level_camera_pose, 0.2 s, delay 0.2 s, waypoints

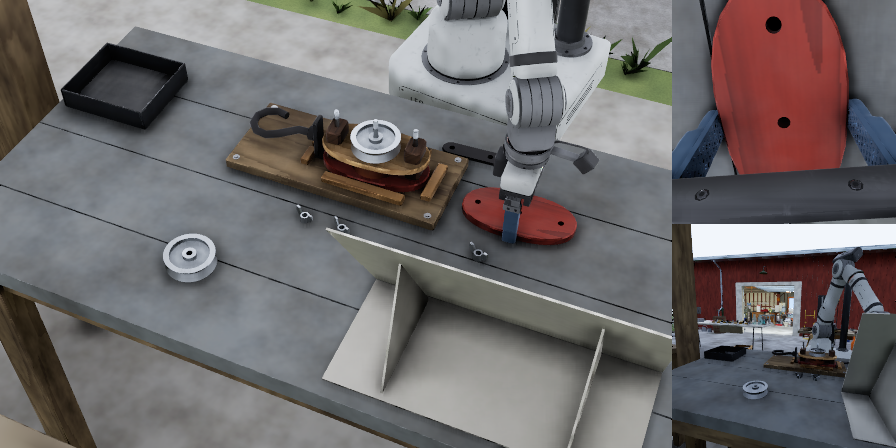R 244 1097 1030, 0 100 0, -39 0 -92, 93. Base. Camera 1932, -3 73 68, 100 4 0
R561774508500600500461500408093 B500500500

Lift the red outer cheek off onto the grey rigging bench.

R561774508500600500462500408108 B499500500
